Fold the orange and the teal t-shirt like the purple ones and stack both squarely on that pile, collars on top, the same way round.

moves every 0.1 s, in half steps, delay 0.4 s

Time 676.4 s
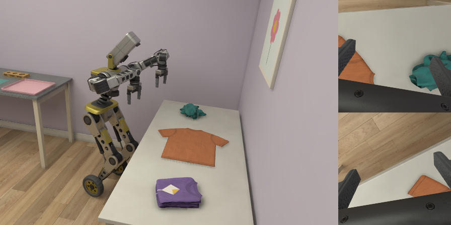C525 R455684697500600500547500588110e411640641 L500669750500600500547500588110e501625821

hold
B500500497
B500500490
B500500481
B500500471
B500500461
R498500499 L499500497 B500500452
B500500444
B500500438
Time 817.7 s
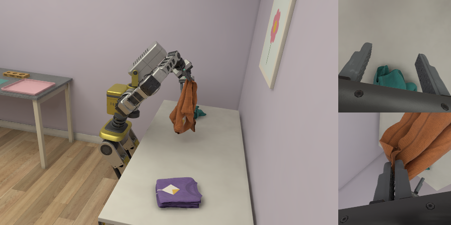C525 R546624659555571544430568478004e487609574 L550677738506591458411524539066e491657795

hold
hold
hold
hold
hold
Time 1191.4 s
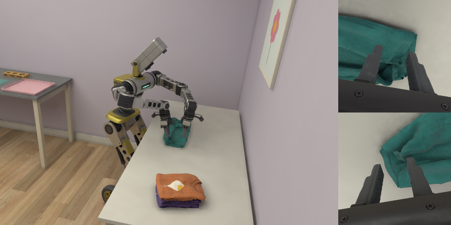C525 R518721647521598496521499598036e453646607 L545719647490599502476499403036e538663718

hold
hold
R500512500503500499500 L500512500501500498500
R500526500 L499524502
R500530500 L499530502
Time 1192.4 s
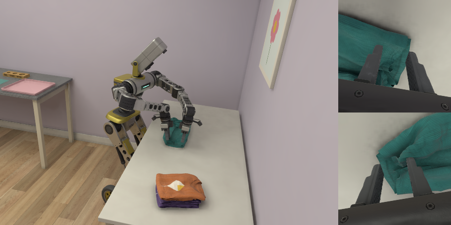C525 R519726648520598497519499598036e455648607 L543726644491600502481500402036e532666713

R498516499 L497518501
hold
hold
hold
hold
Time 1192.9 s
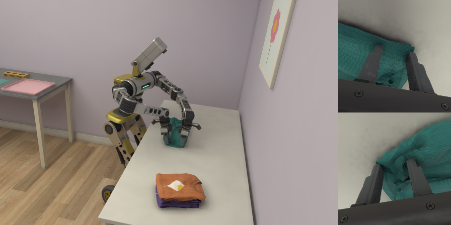C525 R519734648521598499519497598036e456653607 L543734644492600503481501402036e531670712

hold
R502502501 L500504500
R502504501 L500508500
L500508500
R500504500 L500506500
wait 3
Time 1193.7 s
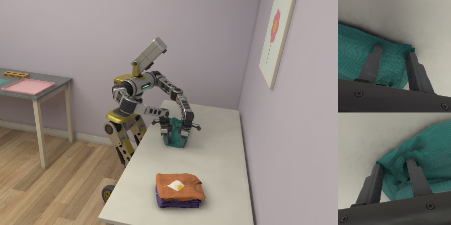C525 R519734649521598499519497598036e456653607 L543735644492600503481501402036e530671712

hold
R500502500500500500490 L500506500502500501490
R500504500500500500490 L500506500502500501490
R501504498500500500490 L499506502500500500490
R501506498500500500490 L499506502500500500490
R501506498499500502490 L499506502500500500490
R499506497499500502492 L497506501502500501492
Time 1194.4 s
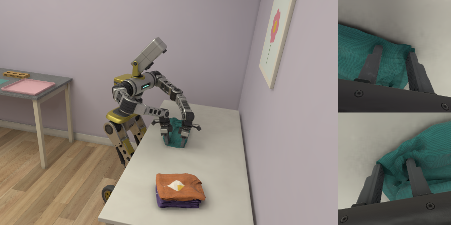C525 R519734649521598499519497598026e456653607 L543735644492600503481501402026e529671712

R499506497499500502492 L500508500502500501492
L498508499502500501495
R500508496
L499506502
hold
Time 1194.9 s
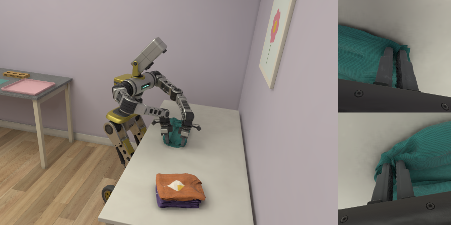C525 R519735649521598500518497598006e457653607 L543735644492600503481501402008e530671712

L498508499
hold
hold
hold
hold
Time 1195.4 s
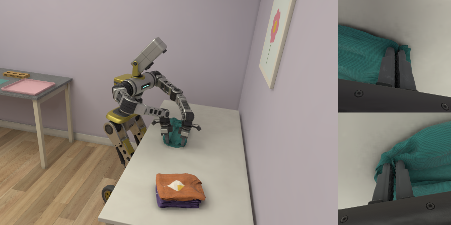C525 R519735649521598500518496598006e457653607 L543735644492600503481502402003e529671712

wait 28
L498510499
hold
L498508499
hold
R500510496
R500508496
hold
hold
hold
hold
hold
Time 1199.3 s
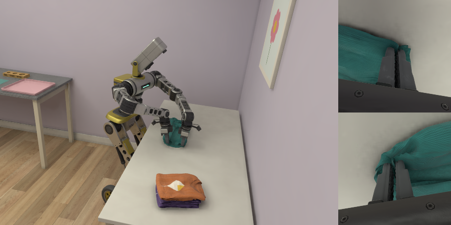C525 R519735649521598500518496598006e457653607 L543735644492600503481502402003e529671711

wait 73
R499502497498502499500 L499500502499500502500
R500494500 L499492502497500501500
R501486503497500501500 L500484504
R500476507497500501500 L500474507497500501500
R501468510 L501466510
R502462513498500499500 L502462513499500502500
R503456518 L503456518
R504454525 L505450524
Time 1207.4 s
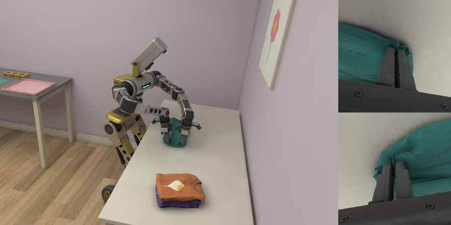C525 R519732649521598498519498598006e457653607 L543733645492600502481500402003e533670714

R505454528 L506450529
R505454531 L506452534501500503500
R507456536499500502500 L507456536498500503500
R507458541497500501500e531466522 L508458539494500503500
R509462544497500501500 L507460543492500502500
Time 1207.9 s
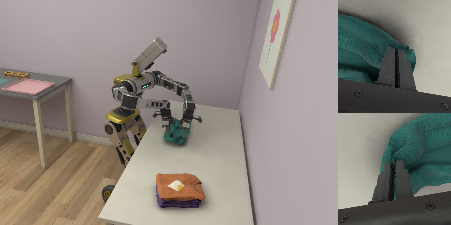C525 R520721654521598497519499598005e458647608 L544721650491600501481499402003e541664720

R508466546497500501500 L507464548494500503500
R509472549 L509472549494500503500
R509476549497500501500 L510478550494500503500
R509482552 L510484554494500503500
R510486554497500501500 L510486554492500502500
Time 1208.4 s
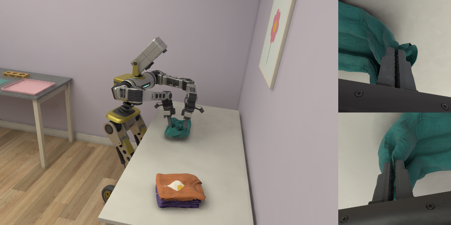C525 R522709665521598496519501598006e465639613 L546709661489599496481494402003e551659733

R511488557 L509488556492500502500
R511492557498500499500e540482546 L511492557494500503500
R511496557498500499500 L511496557494500503500
R509500556497500501500 L509500556492500502500
R509508556 L510508554493500500500
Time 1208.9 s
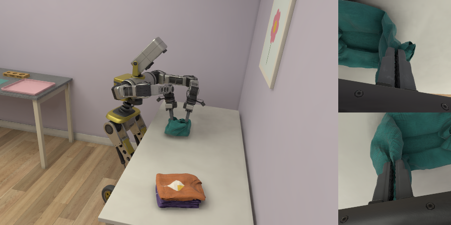C525 R524704679520598493519503598005e476635622 L549704675487599489482487403003e559657751

R510516554497500501500 L510516554492500502500
R509522552 L511522553492502502500
R509526552497500501500 L509526552492502502500
R509528549497500501500 L509530549492500502500
R508530546497500501500 L508532546491500504500
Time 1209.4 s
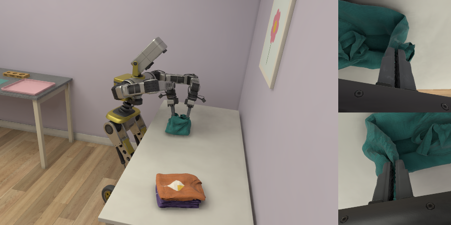C525 R527704695520598491519505598005e487632635 L552704691486597482482480404003e563660770

R508534542498500499500 L507534543491500504500
R508536539497500498500 L508536539491500504500
R505534535496500500500 L506534534490500501500
R505528531 L506528529490500501500
R503524523497500501500 L505524524490500501500
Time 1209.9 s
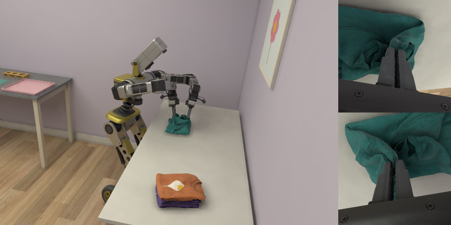C525 R530712708519598488519508598005e497635649 L554712704483595474482471406003e561665789

R502522520 L503520518491500504500
R503516515497500501500 L503516515494500503500
R503512511 L503512511495500501500
hold
hold
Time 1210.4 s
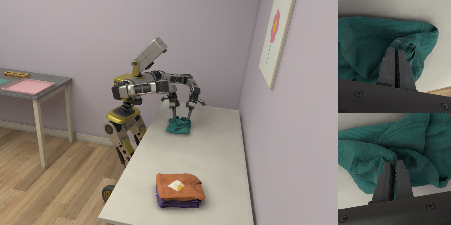C525 R531720716518597485519512597005e502640660 L556720712481592465483462409003e556670802

hold
hold
hold
hold
L500500500
hold
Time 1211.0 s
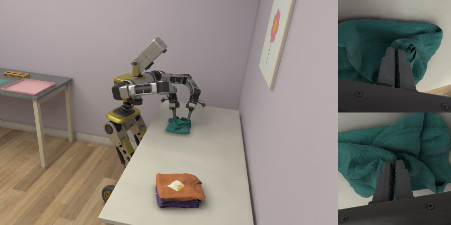C525 R532722718518597484519512597005e503642663 L556722714479590463483459410003e554671806

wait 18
R500500504 L502498504
R501498510 L502498508497500501500
R502496517 L504496514496500500500
R501496522 L505496519496502500500
R500498523500498500500 L506498522496502502500
R500498523 L506500522496500502500
R500498523 L505500519495500501500
R501500526503500499500 L505500519
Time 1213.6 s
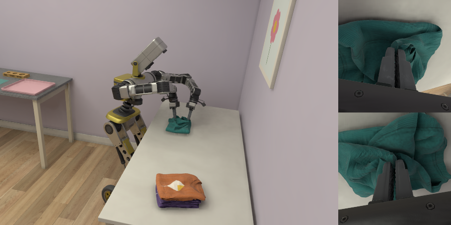C525 R532721721518597484519512597005e504642665 L557721716480590461483457411003e553670808

R502502524 L504502521496500500500
R502504524503500499500 L504504521495500501500
R502504524503500499500 L505506519
R500506523503500499500 L506508517497500501500
R502506517503500499500 L505506515496500500500
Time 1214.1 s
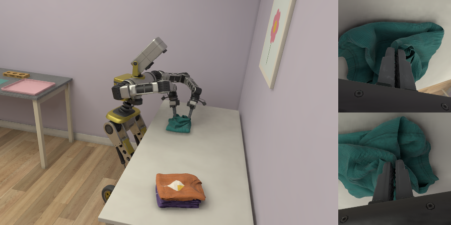C525 R532721728519597485518511598005e505643670 L559721722478588458483454413003e550670814

R500504512503500499500e503516502 L503504511
R499502506e503514499 L501502505
Re501506498
hold
L500500500
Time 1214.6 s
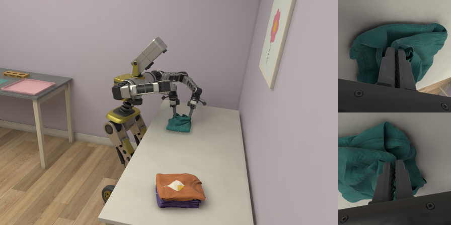C525 R533722733519597487519509598006e505645674 L560723727478586454483450415003e546669819

hold
R500500500500500500519 L500500500499500502521
R500500500502500501500 L499500502
R501500503503500499500 L501500503500500500500
R501500505504500500500 L500500504503500499500
R500500507504500500500 L500500507
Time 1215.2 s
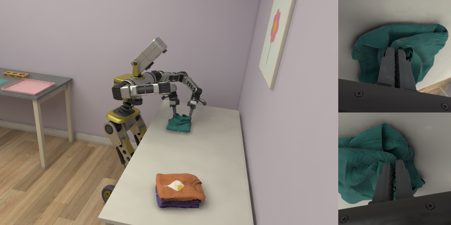C525 R533722734519597488519509598006e506647674 L560723727477586454483450415006e546669819

R500500507504500500500 L502502508
R502500508505500499500 L501502510502500501500
R503500511505500499500 L500500512504500500500
R502500513508500498500 L504500514505500499500
R503498518510500499500 L503498518505500499500
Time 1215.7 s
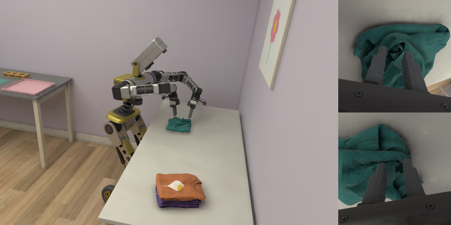C525 R533722735519598491519506598025e506647673 L560723728477586455484451414024e545669820

R504498521511500497500 L503498523507500500500
R505498524513500498500 L504498525508500498500
R503498523513500498500 L506498526508500498500
R504498521513500498500 L505498524510500499500
R504496521511500497500 L504496521510500499500
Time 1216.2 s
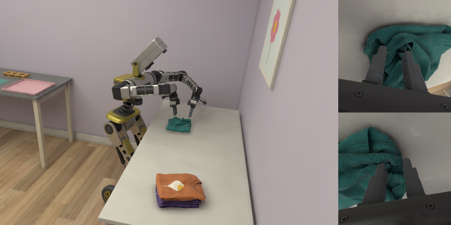C525 R534722739520598498519498598025e506648673 L561723732478588459484455412024e544668821

R503494518510500499500 L503494518510500499500
R503492515508500498500 L503492515510500499500
R503488511508500498500 L504486514511500497500
R503484511507500500500 L502482513511500497500
R503478511507500500500 L502478513513500498500
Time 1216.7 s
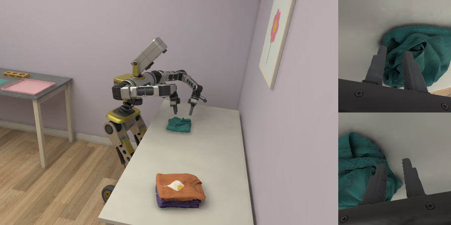C525 R535721745523597509519487597025e506650672 L562722739479592466483463409024e543667823

R501476510507500500500 L503476511512500500500
R500474507505500499500 L502472508512500500500
R500474507505500499500 L500472507511500497500
R500484504 L500482504
R502494501503500499500
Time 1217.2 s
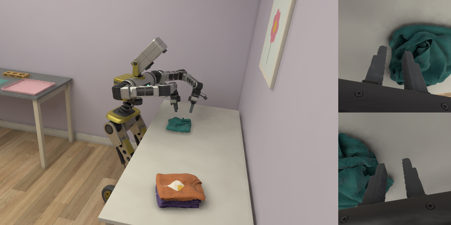C525 R536717748524596516518479596025e506650671 L563717743481595476482473405024e544666822

hold
R500500500
R498502499500500500512 L500500500502500501476
R497500494499502502500 L499500495
R496498486 L498502487
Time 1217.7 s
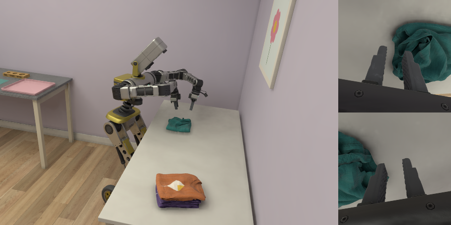C525 R536713749525595519518476595025e506648670 L563713744483597482482479404024e545665821

R495496476499504502500 L496502479
R493496468499508502500 L494500474501500498500e514494483
R491494460500510504500 L494500466e518494476
R488494454500510504500 L492500461502500497500e521500471
R486494448499512506500 L493502457e524506463
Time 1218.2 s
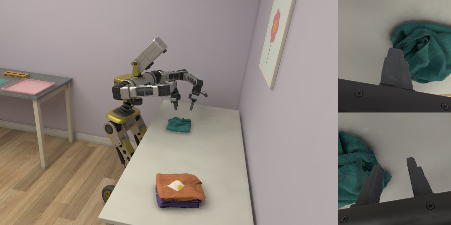C525 R535712747524595519519476595037e505648668 L563713742482597483482479404000e546665819

R486494444499514506500 L491502456502500497500
R486496441497514505500 L491504456
R483498442499514506500 L491504456502500497500
R483498442500518507500 L490504453
R483500442501522505500 L489506452
